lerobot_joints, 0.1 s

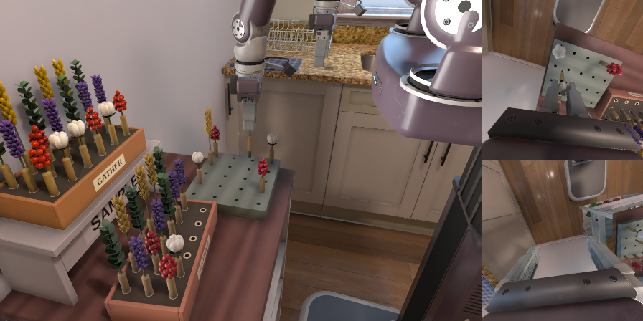R joints 26 2 37 123 0 18 -27, 284 -302 247, 0 0 -100, 0 100 0, 94. L joints -29 37 31 88 0 24 40, 410 -3 154, 0 0 -100, -19 98 0, 19. Torso joints 914. Base. Camera 196 694 511, 27 -80 -54, -95 -32 -1
{"right_j1.pos": 26.5, "right_j2.pos": 2.0, "right_j3.pos": 36.8, "right_j4.pos": 123.0, "right_j5.pos": 0.1, "right_j6.pos": 18.3, "right_j7.pos": -26.6, "right_grip.pos": 100, "left_j1.pos": -28.6, "left_j2.pos": 36.7, "left_j3.pos": 31.5, "left_j4.pos": 87.6, "left_j5.pos": -0.4, "left_j6.pos": 24.3, "left_j7.pos": 39.8, "left_grip.pos": 21, "t1.pos": 913.6, "forward.pos": 0.0, "left.pos": 0.0, "turn_left.pos": 0.0}

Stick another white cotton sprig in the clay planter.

{"right_j1.pos": 26.4, "right_j2.pos": 2.0, "right_j3.pos": 36.8, "right_j4.pos": 123.0, "right_j5.pos": 0.0, "right_j6.pos": 18.3, "right_j7.pos": -26.4, "right_grip.pos": 100, "left_j1.pos": -21.7, "left_j2.pos": 32.8, "left_j3.pos": 33.2, "left_j4.pos": 92.1, "left_j5.pos": -0.7, "left_j6.pos": 22.1, "left_j7.pos": 33.2, "left_grip.pos": 19, "t1.pos": 913.6, "forward.pos": -0.2, "left.pos": 0.2, "turn_left.pos": 0.0}
